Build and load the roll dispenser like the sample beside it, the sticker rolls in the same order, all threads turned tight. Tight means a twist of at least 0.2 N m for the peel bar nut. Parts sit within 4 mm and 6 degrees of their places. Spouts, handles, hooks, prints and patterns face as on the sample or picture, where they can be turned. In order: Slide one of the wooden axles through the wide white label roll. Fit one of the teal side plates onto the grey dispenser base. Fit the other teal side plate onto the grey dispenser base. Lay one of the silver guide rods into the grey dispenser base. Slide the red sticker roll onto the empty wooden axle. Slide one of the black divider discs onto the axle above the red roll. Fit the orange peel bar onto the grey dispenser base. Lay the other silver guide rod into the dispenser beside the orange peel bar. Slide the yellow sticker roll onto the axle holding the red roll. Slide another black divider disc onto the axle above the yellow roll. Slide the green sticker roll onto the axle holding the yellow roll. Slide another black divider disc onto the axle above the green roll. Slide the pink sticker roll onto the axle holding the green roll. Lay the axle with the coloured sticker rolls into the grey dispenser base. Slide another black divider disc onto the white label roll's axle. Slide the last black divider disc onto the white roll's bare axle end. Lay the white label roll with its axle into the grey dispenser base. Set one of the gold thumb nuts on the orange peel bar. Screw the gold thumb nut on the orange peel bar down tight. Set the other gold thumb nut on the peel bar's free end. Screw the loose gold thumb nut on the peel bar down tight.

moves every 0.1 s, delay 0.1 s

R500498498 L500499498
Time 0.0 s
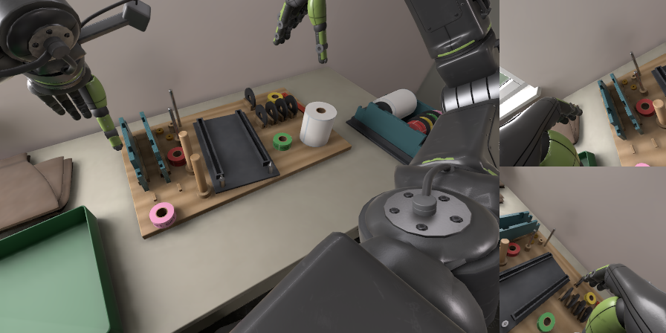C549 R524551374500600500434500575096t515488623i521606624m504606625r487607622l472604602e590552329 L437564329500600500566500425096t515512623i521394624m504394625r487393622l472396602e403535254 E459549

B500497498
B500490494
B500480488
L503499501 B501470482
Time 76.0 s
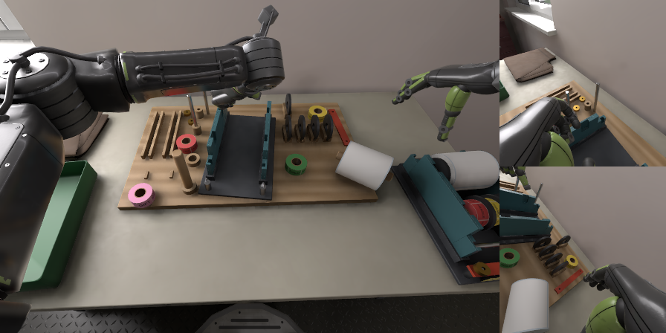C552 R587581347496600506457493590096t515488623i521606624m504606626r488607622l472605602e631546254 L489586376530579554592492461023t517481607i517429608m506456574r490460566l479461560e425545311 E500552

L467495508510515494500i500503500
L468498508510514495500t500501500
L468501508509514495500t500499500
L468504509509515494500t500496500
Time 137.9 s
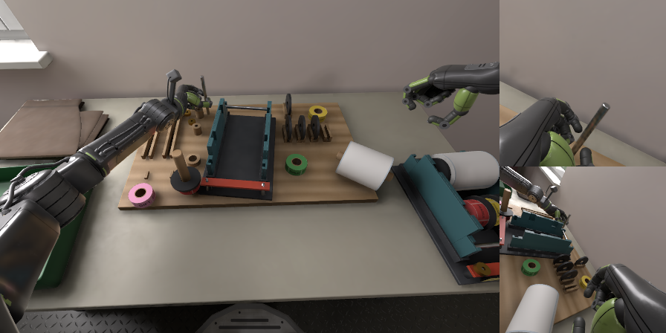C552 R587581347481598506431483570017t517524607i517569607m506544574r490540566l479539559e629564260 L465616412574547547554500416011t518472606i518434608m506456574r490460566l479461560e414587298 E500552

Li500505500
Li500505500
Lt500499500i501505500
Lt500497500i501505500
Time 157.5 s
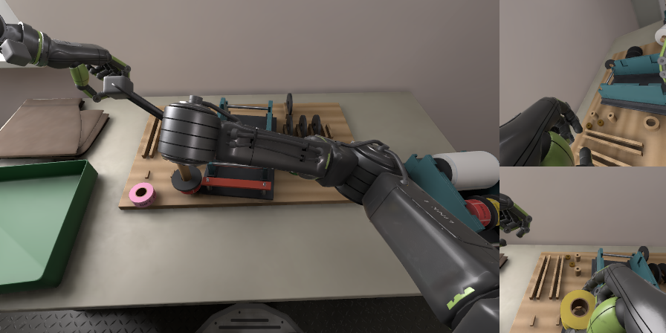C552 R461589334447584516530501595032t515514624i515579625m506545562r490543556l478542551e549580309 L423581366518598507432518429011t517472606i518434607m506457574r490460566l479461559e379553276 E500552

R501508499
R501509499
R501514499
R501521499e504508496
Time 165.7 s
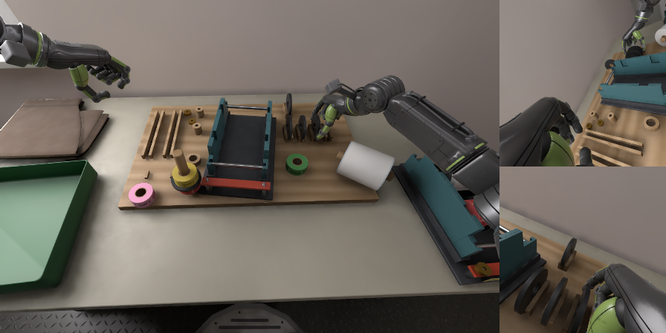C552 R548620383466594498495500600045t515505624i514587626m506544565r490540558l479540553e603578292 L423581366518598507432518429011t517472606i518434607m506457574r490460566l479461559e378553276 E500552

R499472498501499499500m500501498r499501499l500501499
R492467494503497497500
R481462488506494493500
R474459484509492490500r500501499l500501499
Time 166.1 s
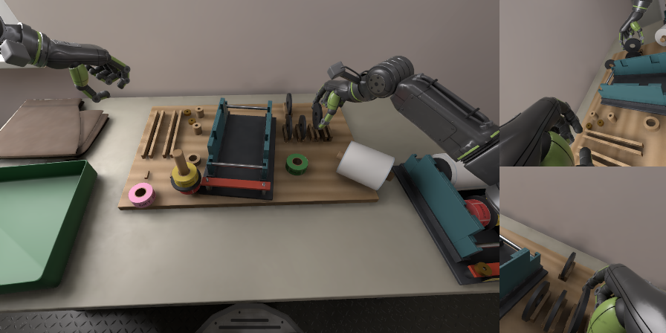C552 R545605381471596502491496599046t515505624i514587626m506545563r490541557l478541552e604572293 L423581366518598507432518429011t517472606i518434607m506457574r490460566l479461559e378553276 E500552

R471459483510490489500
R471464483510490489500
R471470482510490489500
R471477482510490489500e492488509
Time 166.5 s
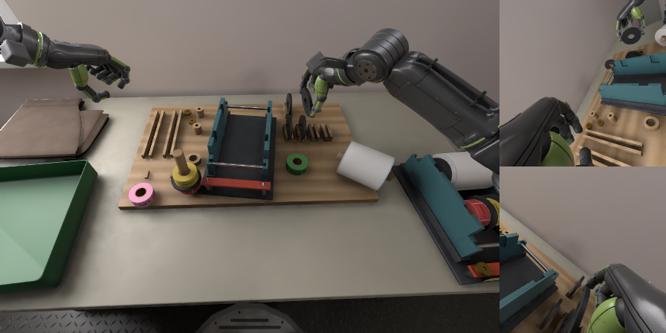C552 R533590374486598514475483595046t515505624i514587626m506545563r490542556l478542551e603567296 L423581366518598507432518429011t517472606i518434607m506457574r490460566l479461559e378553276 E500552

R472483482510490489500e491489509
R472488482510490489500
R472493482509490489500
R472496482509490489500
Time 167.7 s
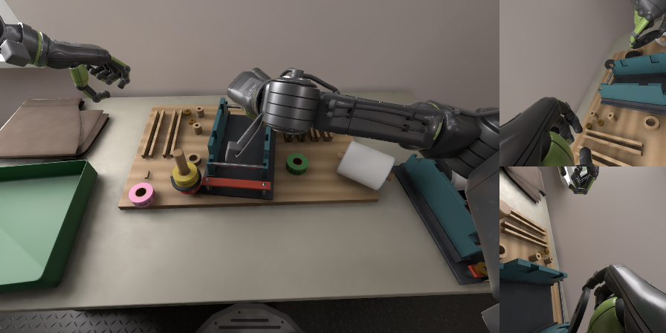C552 R497584354517580558426471561046t515505624i514587626m506545563r490542556l478542551e584561308 L423581366518598507432518429011t517472606i518434607m506457574r490460566l479461559e379553276 E500552

R473501482510490489500
R473501482510491489500
R473501482510491489500
R474502482510490489500e473494506
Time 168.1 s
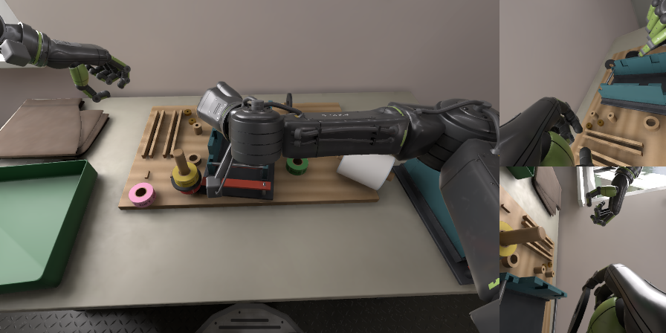C552 R486584347520569570415476547046t515505624i514587626m506545563r490542556l478542551e575561311 L423581366518598507432518429011t517472606i518434607m506457574r490460566l479461559e379553276 E500552

R474504482510490489500e473494505
R474506483510490489500e471495504
R474508483510490489500e471498503
R474509482510490489500e471498502
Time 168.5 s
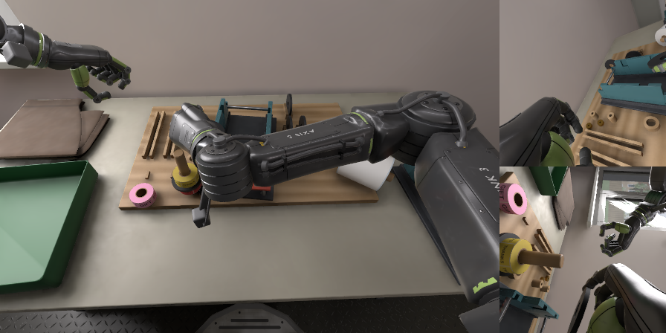C552 R473587340518552584405486529046t515505624i514587626m506545563r490542556l478542551e561558314 L423581366518598507432518429011t517472606i518434607m506457574r490460566l479461559e379553276 E500552

R474511482510490490500e472498501
R476511484510491490500
R479510486508492491500
R486506490506494494500e485507498
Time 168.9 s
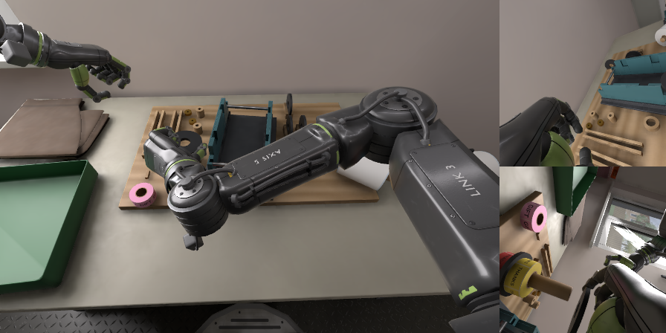C552 R462591333513536592401498515046t515505624i514587626m506545563r490542556l478542551e549558314 L423581366518598507432518429011t517472606i518434607m506457574r490460566l479461559e379553276 E500552

R495502495e493508498
hold
hold
hold
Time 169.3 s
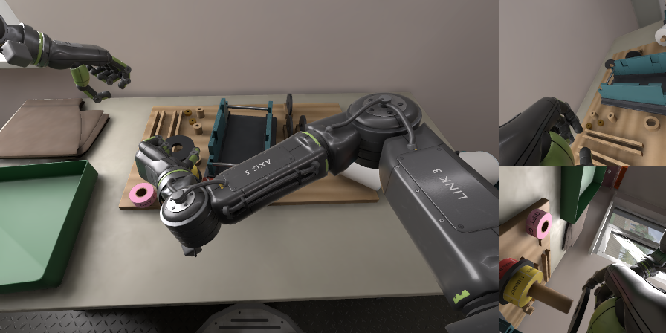C552 R460592332512534593401500512046t515505624i514587626m506545563r490542556l478542551e548560313 L423581366518598507432518429011t517472606i518434607m506457574r490460566l479461559e379553276 E500552

R500499499499500500500e501504500
R500500500e501509499
R501503500e501513498
R501507499t499514500i502486499r500501500e501514498
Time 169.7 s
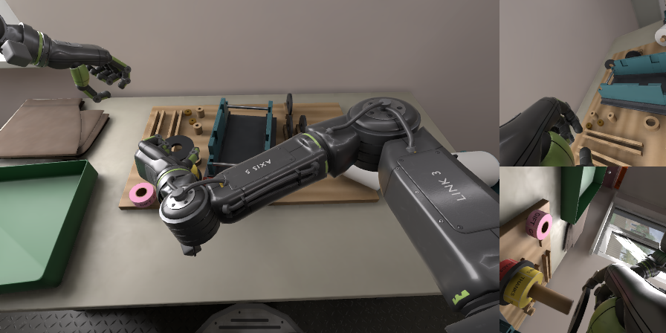C552 R460593332512535593401500512046t515505624i514587626m506545563r490542556l478542551e548562313 L423581366518598507432518429011t517472606i518434607m506457574r490460566l479461559e379553276 E500552

R501509499
R501509499
R501515499
R501523499
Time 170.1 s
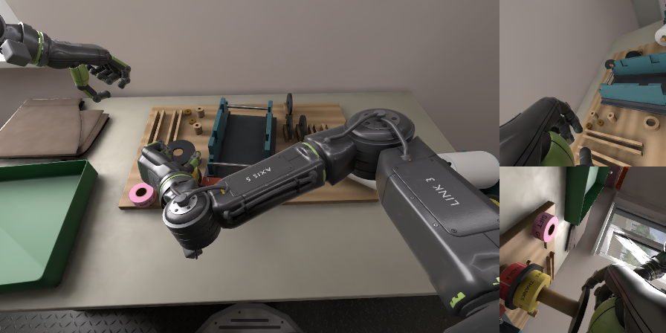C552 R460598332512535593401500513046t514504624i516586625m506545563r490543556l478542551e549567312 L423581366518598507432518429011t517472606i518434607m506457574r490460566l479461559e379553276 E500552

R501527499t502515500
R501527499
R501522498
R501515499
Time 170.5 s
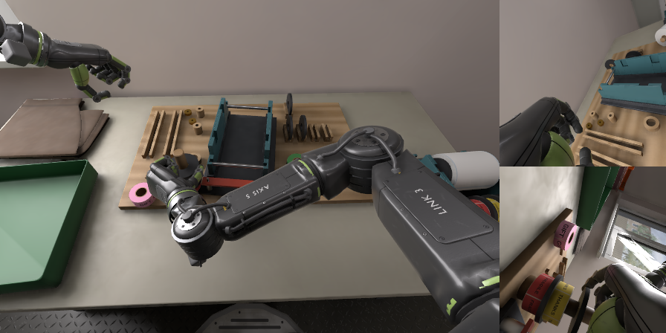C552 R460609332512535593401500513046t515504624i516586625m506545563r490543556l478542551e549573311 L423581366518598507432518429011t517472606i518434607m506457574r490460566l479461559e379553276 E500552

R501507499e501509497
hold
hold
hold
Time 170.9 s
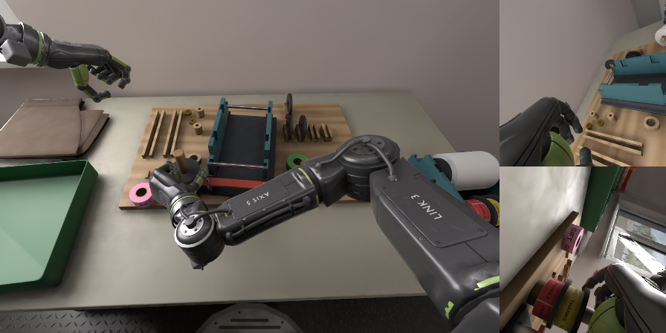C552 R460612332512535593401500512046t515504624i515586625m506545563r490543556l478542551e549577310 L423581366518598507432518429011t517472606i518434607m506457574r490460566l479461559e379553276 E500552

hold
hold
R502499500
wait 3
Rt501508500i500494500
Rt500501500i500499500
Rt500498500i500502500
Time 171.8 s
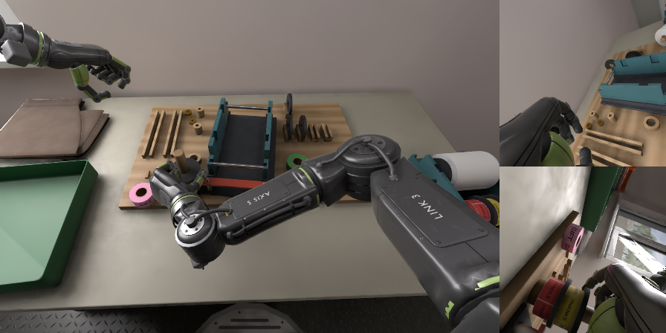C552 R460612333512535593401500512046t515504624i515587625m506545563r490543556l478542551e549577310 L423581366518598507432518429011t517472606i518434607m506457574r490460566l479461559e379553276 E500552

Rt500496500i501504500
Rt500493500i500508500m500499503r500499502l500499501
Rm500499506r500498504l501498505
Rt500499500r500499503l500499503
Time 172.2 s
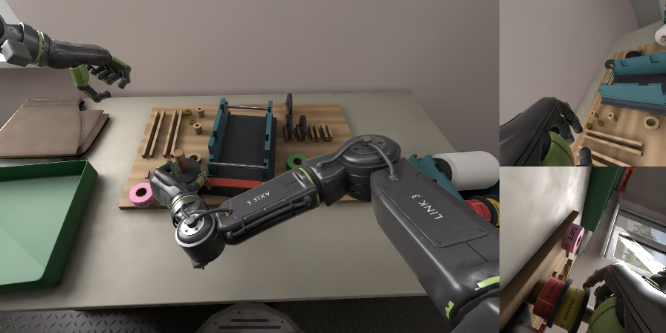C552 R460612333512535593401500512055t515498624i515593625m506544564r490542557l478542551e549577310 L423581366518598507432518429011t517472606i518434607m506457574r490460566l479461559e379553276 E500552

Ri500501500m500500506r500499506l501498505
Rm500500506l500500503
Rr500499505l500500503
R500495497r500500502l500500502
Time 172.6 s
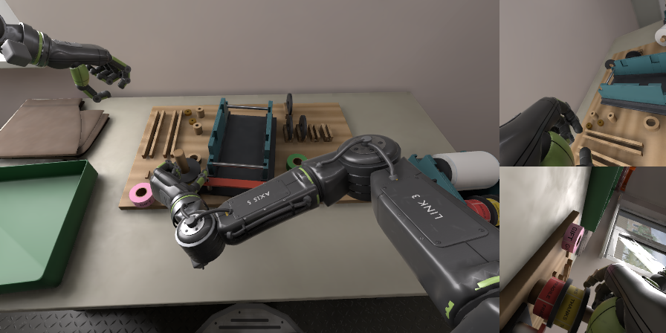C552 R460612333512535593401500513056t515499624i515596625m506543572r490541563l478540557e549577310 L423581366518598507432518429011t517472606i518434607m506457574r490460566l479461559e379553276 E500552

R500488495m500500501r500500502
R500477491
R500467487l501500501e496495501
R499465487e497503499
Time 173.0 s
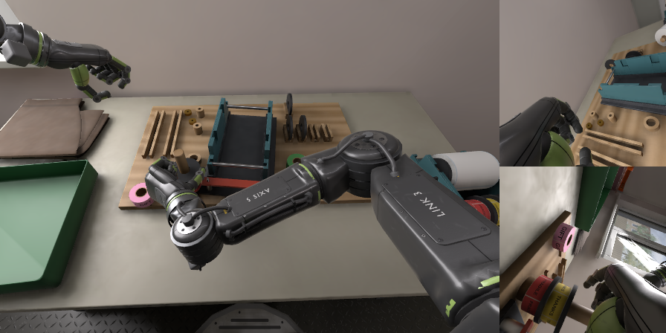C552 R460605330512535593401500512056t515499624i515596625m506543574r490540566l478540559e549575310 L423581366518598507432518429011t517472606i518434607m506457574r490460566l479461559e379553276 E500552

R499473490l501499501e497511496
R500484494e497510496
R501493497
hold
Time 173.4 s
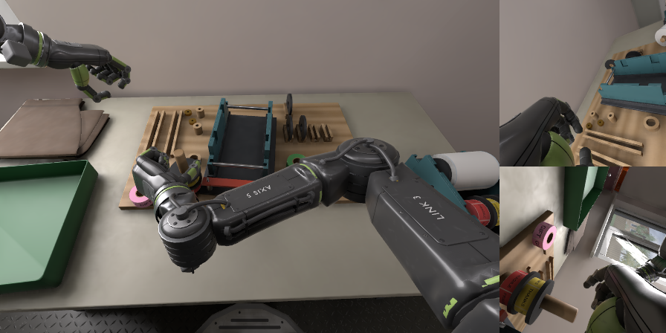C552 R460595327512535593401500513056t515499624i515596625m506543574r490540566l479539560e548578309 L423581366518598507432518429011t517472606i518434607m506457574r490460566l479461559e379553276 E500552

R501499499
hold
R505496501497501501500t500502500i500497500
R514490504492502504500t500507501i500492501m500500499r500500499l500501499
R522486507487503506500t500502500i500497500m500500501r499500500l500501500
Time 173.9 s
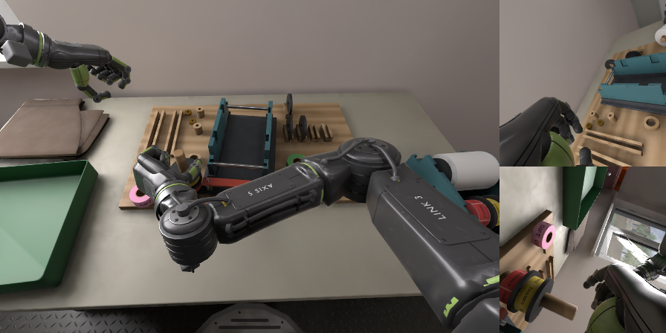C552 R461594327512538592401499513054t515500624i515594625m506543574r490540566l479539560e549578309 L423581366518598507432518429011t517472606i518434607m506457574r490460566l479461559e379553276 E500552

R525485509484504508500t500507501i500493501m500500499r500500499l500500499
R526486509484505508500t500500499i500499500m500500501r500500501l500500501
R526487509484505508500t500505500i500494500m500500499r500500499l500500499
R526489510483505508500t500499500i500500499m500500501r500500501l500500501
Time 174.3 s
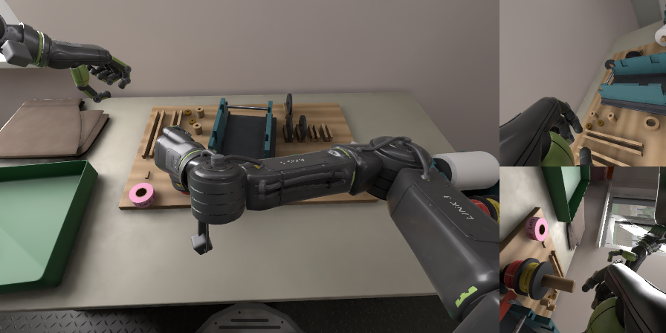C552 R473589331512562578403491522045t515505625i515587626m506543574r490540566l479539559e562577309 L423581366518598507432518429011t517472606i518434607m506457574r490460566l479461559e379553276 E500552

R526492510483504508500t500498500i500503500
R527494510484504508500
R527496510484505508500i500503500
R527497509484505508500
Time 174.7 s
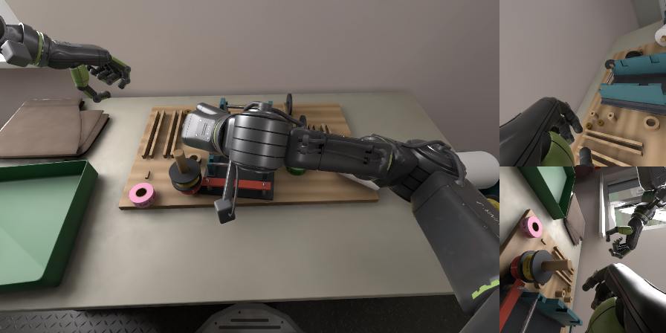C552 R484588335508581559406487531048t515503625i515590626m506543575r490540566l479539560e574578307 L423581366518598507432518429011t517472606i518434607m506457574r490460566l479461559e379553276 E500552

R527497510484505508500
R527497510484504507500
R526498510483504507500
R527498510483505508500e521497492
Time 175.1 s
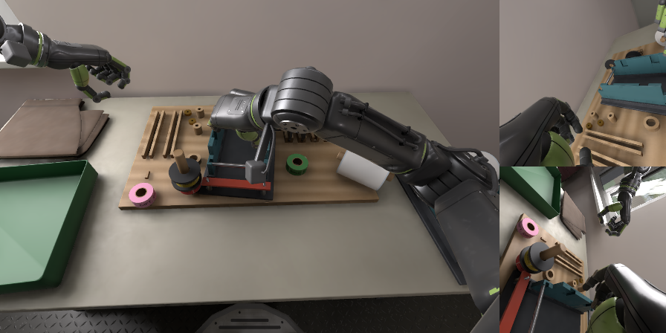C552 R495587339501593536410486540049t515503625i515590626m506543575r490540566l479539560e584579304 L423581366518598507432518429011t517472606i518434607m506457574r490460566l479461559e379553276 E500552

R527498510484505508500
R527498510484504508500
R527499510484504508500
R527501510484504508500
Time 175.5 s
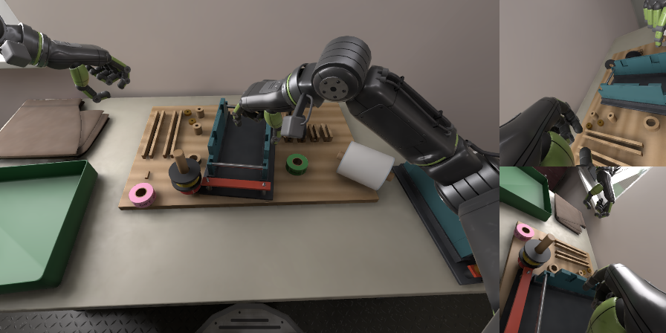C552 R506587343491599513414486550049t515503625i515591626m506543575r490540566l479539560e592579300 L423581366518598507432518429011t517472606i518434607m506457574r490460566l479461559e378553276 E500552

R527504510483505508500
R528509511483505508500
R528514510484504508500
R528521510484504507500
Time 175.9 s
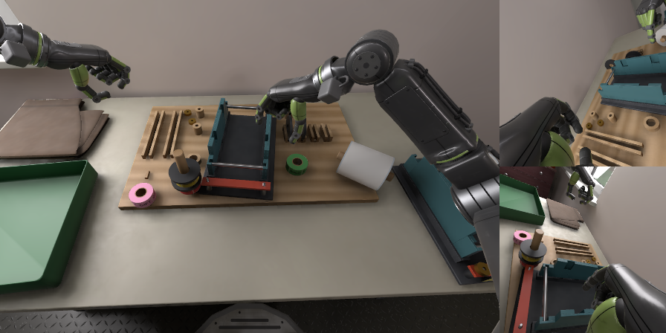C552 R517591347480597488419490558049t515503625i515591626m506543575r490540566l479539560e597581295 L423581366518598507432518429011t517472606i518434607m506457574r490460566l479461559e378553276 E500552

R527529510484504507500
R527537510484505508500
R527543509484505508500
R523541508486504506500
